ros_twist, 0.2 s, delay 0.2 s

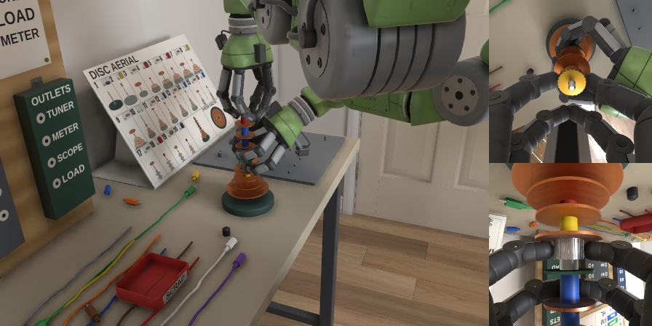R 597 -51 105, 31 80 -51, -93 36 0, 23, tips 20 -21 130, 18 18 131, -18 10 128, -18 -11 128. L 573 -67 212, 0 0 -100, -10 -100 0, 20, tips 18 19 146, 18 -17 146, -18 -6 146, -18 5 146. Base. Camera -74 488 520, 69 -57 -44, -65 -76 -4

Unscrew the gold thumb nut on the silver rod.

right_twist: {linear: {x: 0.000, y: 0.000, z: 0.000}, angular: {x: 0.00, y: 0.00, z: 0.00}}
right_gripper: {position: 0.020}
right_thumb: {thumb_x: 0.000, thumb_y: 0.000, thumb_z: 0.000}
right_index: {index_x: 0.000, index_y: 0.000, index_z: 0.000}
right_middle: {middle_x: 0.000, middle_y: 0.000, middle_z: 0.000}
right_ring: {ring_x: 0.000, ring_y: 0.000, ring_z: 0.000}
left_twist: {linear: {x: 0.000, y: 0.000, z: 0.000}, angular: {x: 0.00, y: 0.00, z: 0.00}}
left_gripper: {position: 0.005}
left_thumb: {thumb_x: 0.000, thumb_y: 0.000, thumb_z: 0.000}
left_index: {index_x: 0.000, index_y: 0.000, index_z: 0.000}
left_middle: {middle_x: 0.000, middle_y: 0.000, middle_z: 0.000}
left_ring: {ring_x: 0.000, ring_y: 0.000, ring_z: 0.000}
cmd_vel: {linear: {x: 0.000, y: 0.000}, angular: {z: 0.00}}
